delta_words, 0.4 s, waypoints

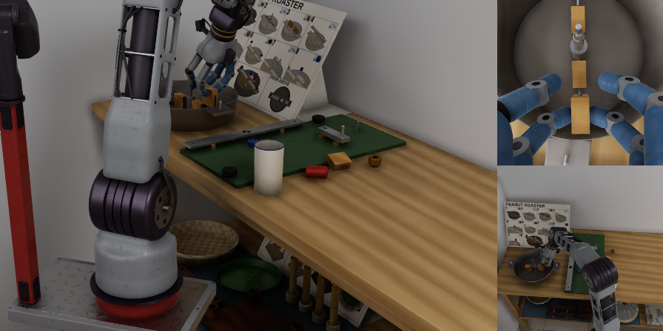R -90 559 1837, -25 91 32, 75 -2 66, 34, tips 18 -25 146, 18 25 146, -18 14 144, -18 -14 144. Camera 656, 1 38 92, 100 -2 0

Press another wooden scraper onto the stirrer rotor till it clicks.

R left 1 down 10 near 1 tipaway 0 open 1t500500500i500500500m500484492r500517492
